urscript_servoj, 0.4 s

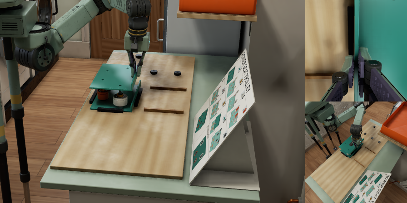R joints -52 114 71 116 61 101 27, 601 -65 121, -2 10 -99, -99 12 3, 5. Torso joints 619. Base. Camera 617 -1783 796, 2 91 -42, 100 -2 2
servoj([-0.9033, 1.9887, 1.2352, 2.0218, 1.0674, 1.7669, 0.4797])
rq_move(245)
set_torso([0.619])
set_base([0.000, 0.000, 0.0000])

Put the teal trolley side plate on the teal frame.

servoj([-0.8985, 1.9760, 1.2553, 2.0260, 1.0714, 1.7606, 0.4790])
rq_move(255)
